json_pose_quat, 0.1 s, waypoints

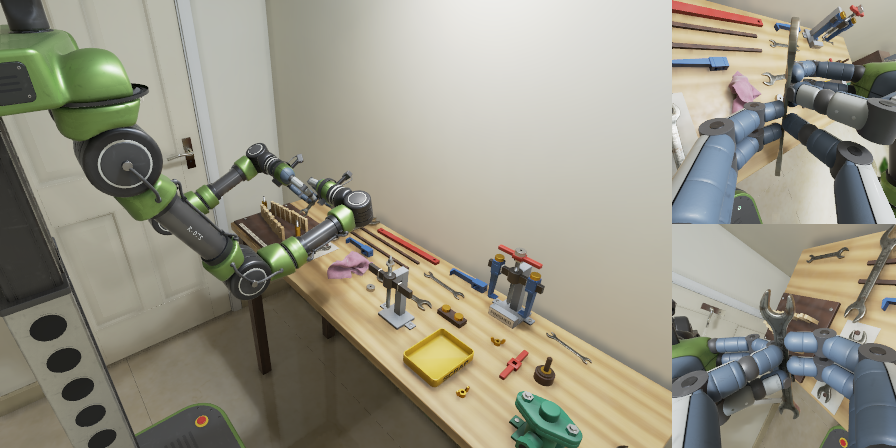R 644 -2 1111, 31 84 -44, 49 -54 -68, 2, tips 0 -10 130, 12 9 131, -12 9 131. L 616 5 1100, 42 -71 -57, -41 -71 57, 0, tips 0 7 144, 12 -7 146, -12 -7 146. Base. Camera -20 -980 1679, 51 70 -50, 80 -60 -2
{"right": {"position": [0.644, -0.002, 1.111], "rotation": [0.456, -0.837, -0.147, -0.265], "gripper": 0.002, "thumb": [0.000, -0.010, 0.130], "index": [0.012, 0.009, 0.131], "middle": [-0.012, 0.009, 0.131]}, "left": {"position": [0.616, 0.005, 1.100], "rotation": [0.364, 0.880, -0.115, 0.284], "gripper": 0.000, "thumb": [0.000, 0.007, 0.144], "index": [0.012, -0.007, 0.146], "middle": [-0.012, -0.007, 0.146]}, "base": [0.000, 0.000, 0.000]}

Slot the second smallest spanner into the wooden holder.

{"right": {"rotation": [0.456, -0.837, -0.147, -0.264], "gripper": 0.007, "thumb": [0.000, -0.013, 0.130], "index": [0.012, 0.012, 0.131], "middle": [-0.012, 0.012, 0.131]}, "left": {"position": [0.615, 0.004, 1.101], "rotation": [0.364, 0.881, -0.113, 0.279], "thumb": [0.000, -0.021, 0.125], "index": [0.012, 0.017, 0.132], "middle": [-0.012, 0.016, 0.133]}, "base": [0.000, 0.000, 0.001]}
